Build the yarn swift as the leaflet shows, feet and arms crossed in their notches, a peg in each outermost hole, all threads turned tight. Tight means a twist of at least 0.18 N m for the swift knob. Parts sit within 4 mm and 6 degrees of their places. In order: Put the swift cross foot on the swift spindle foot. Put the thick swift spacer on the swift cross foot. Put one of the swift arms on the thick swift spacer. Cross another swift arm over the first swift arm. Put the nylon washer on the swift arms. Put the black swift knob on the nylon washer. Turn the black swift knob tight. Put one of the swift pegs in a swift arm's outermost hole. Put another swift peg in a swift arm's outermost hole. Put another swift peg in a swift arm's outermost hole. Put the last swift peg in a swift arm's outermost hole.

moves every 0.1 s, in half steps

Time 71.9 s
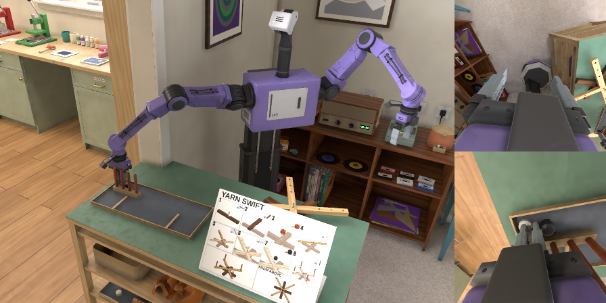C531 R384774626499600500590500456012e450666629 L695705619500600500421500438094e666616690

R525504491
R532504487
R535504487499500498500
R535504485
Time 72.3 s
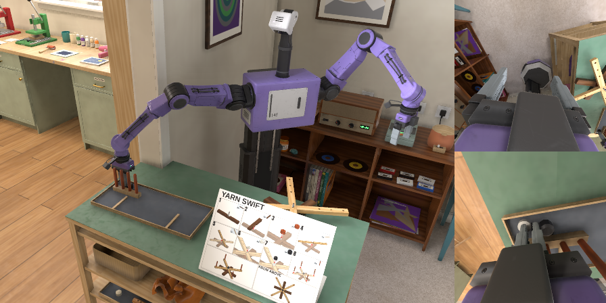C531 R389774624499600500590501456012e452663627 L695705619500600500421500438094e666616690

R532504487
R526504488
R516504492
hold
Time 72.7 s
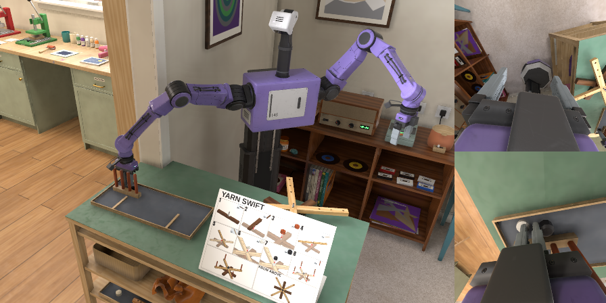C531 R393774622499600500590500456012e453660626 L695705619500600500421500438094e666616690

R502504499
R497504502
R489504505
R485504507
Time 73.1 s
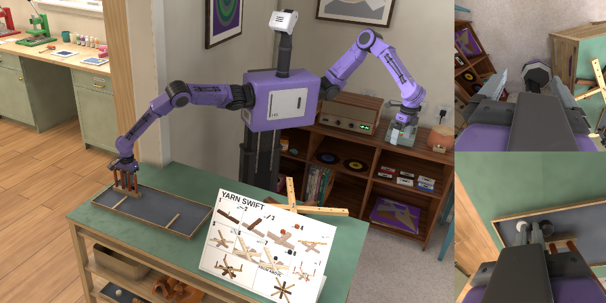C531 R393774622500600500590500456012e453660626 L695705619500600500421500438094e666616690

R485504507
R489500505
R495494503
R498484504
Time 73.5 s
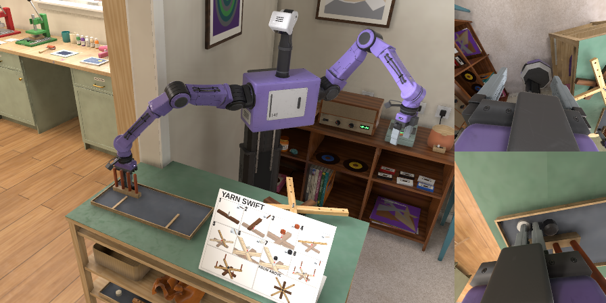C531 R391774623500600500590500456012e453661626 L694705619500600500421500438094e666616690

R499472506
R499466510
R499470513
R499478510
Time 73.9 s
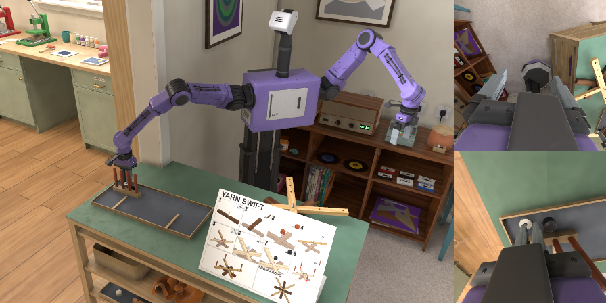C531 R391770624500600499590500456012e454658626 L694705619500600500421500438094e666616690

R499486506
hold
hold
hold
hold
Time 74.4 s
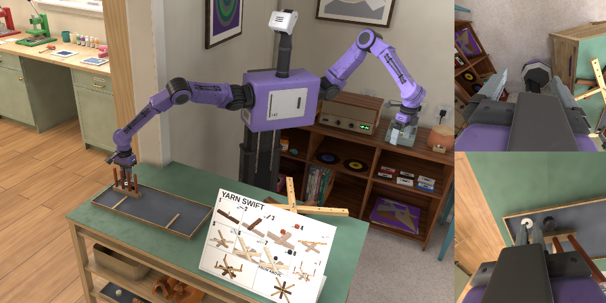C531 R391767625500600499590500456012e454657626 L694705619500600500421500438094e666616690

R498504501500500500529
R494508502
R490516504
R489520505
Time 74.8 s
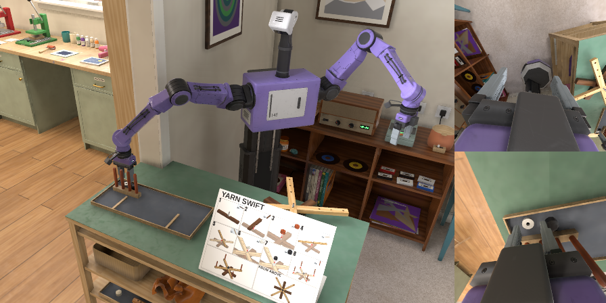C531 R391768625500600499590500456041e454658626 L694705619500600500421500438094e666616690

R490526504
R495528503
R497526499
R500522500
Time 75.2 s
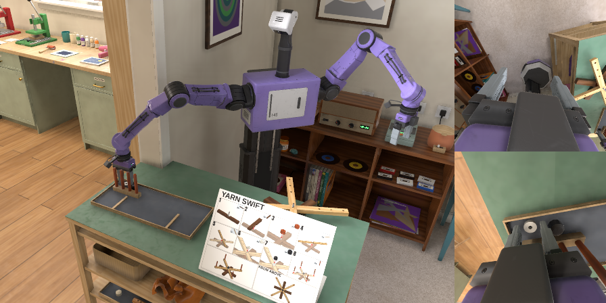C531 R389773626500600499590500456041e452662628 L694705619500600500421500438094e666616690

R500516500
R500510500
R500506500
hold
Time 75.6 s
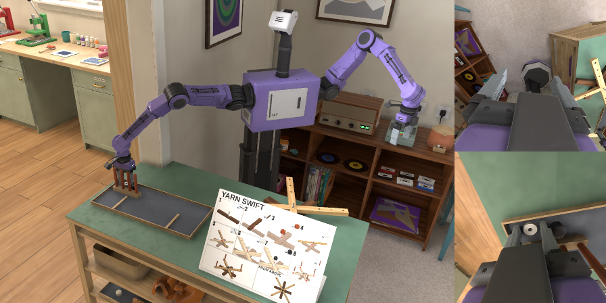C531 R389775626500600499590500456041e451663628 L694705619500600500421500438094e666616690

hold
hold
R500500500502500499475
hold
hold
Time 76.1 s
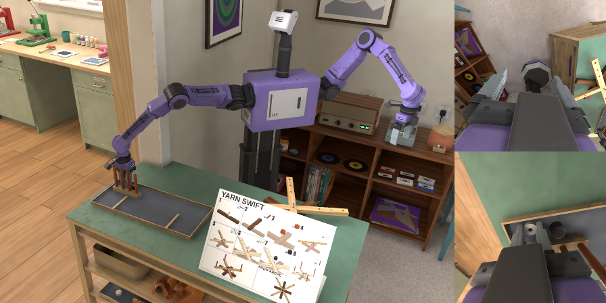C531 R389775626500600500590500456026e451664628 L694705619500600500421500438094e666616690

hold
R500496500
R500476500498500501500
R500446500
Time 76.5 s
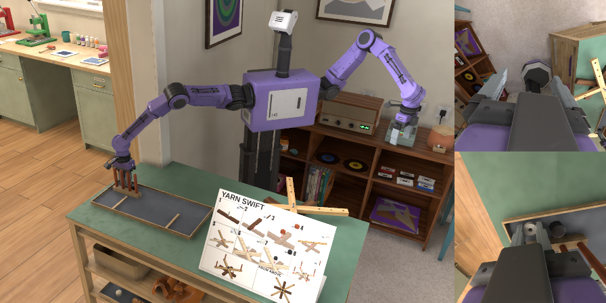C531 R389774626500600500590500456026e451663628 L694705619500600500421500438094e666616690

R501402502
R506368498500498500500
R520350487500494500500
R544352472500486500500
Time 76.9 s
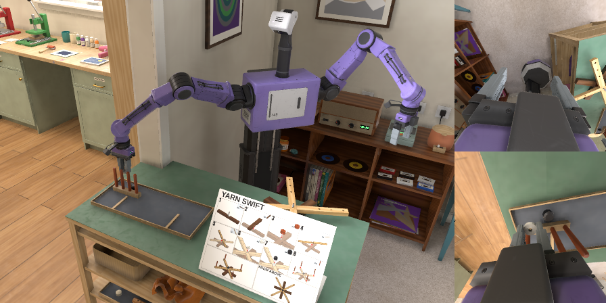C531 R390757625499600499590500457026e457651625 L694705619500600500421500438094e666616690

R575378450502478499500
R603410432502468499500
R625446418501462497500
R635470411501458497500
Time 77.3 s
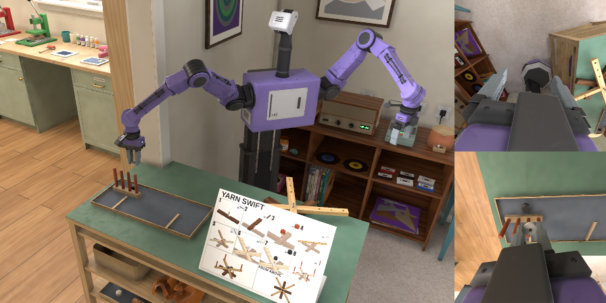C531 R406739614499600499596501473026e473636620 L694705619500600500421500438094e666615690

R640486408501458497500
R640492408501456497500
R642494407502456499500
R643494408502456499500
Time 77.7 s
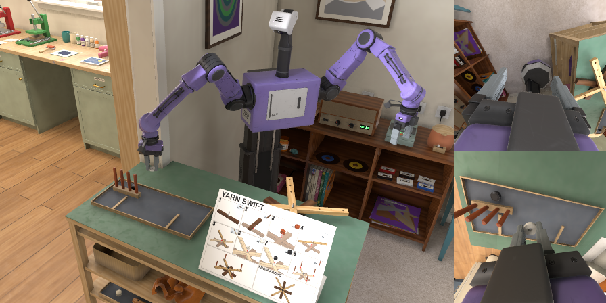C531 R426738602499600499600500494026e488628617 L694705619500600500421500438094e666615690

R645494412502456499500
R648494415501456497500
R649496421499456498500
R652496426499454498500
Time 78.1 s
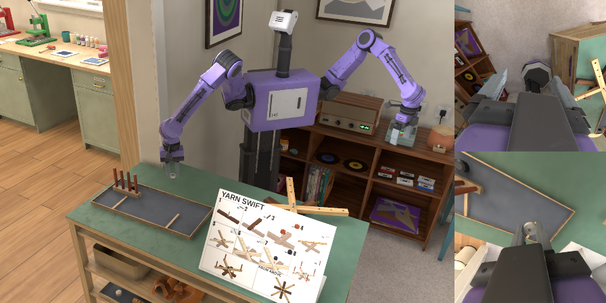C531 R449736588500600500598500518026e504624616 L694705619500600500421500438094e666615690

R655498434499454498500
R658500439502454499500
R661502447502454499500
R664502452502456499500
